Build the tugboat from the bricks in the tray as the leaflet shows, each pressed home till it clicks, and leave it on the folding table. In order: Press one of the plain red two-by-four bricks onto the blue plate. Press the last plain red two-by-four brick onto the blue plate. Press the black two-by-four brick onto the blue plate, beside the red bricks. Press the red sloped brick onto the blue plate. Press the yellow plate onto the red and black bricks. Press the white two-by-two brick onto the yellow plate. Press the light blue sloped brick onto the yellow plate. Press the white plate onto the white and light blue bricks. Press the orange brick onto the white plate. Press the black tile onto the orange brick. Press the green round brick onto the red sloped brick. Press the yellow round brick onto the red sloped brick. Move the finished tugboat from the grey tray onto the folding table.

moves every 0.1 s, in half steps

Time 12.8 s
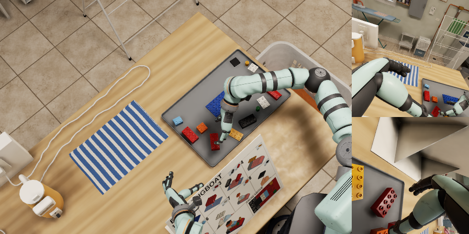C567 R512906402454589499503500400073t513498605i518581606m503584605e601873434 L485836338544553573590481461081t513510603i518411604m503410605e508840231

R491538480499492501500t500509501i500495501m500496500
R498520490500496500500t500495499i500502499m500499500
Ri500502499
hold
hold
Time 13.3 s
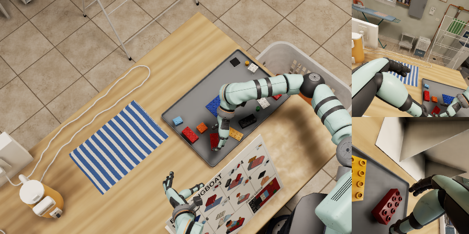C567 R510912399454588496507500400072t513497605i518581605m503582605e598877432 L486836338543553573590481460081t513510603i518411604m503410605e508840231

hold
hold
R503496500
hold
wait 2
R503512497
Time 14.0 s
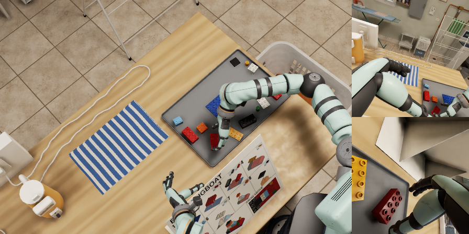C567 R510912399453588496507500400072t513497605i518582605m503582605e598877432 L486836338543553573590481460081t513510603i518411604m503410605e508840231

R503526497
R504528498501500501500
R503524500
R501522499
R503516497
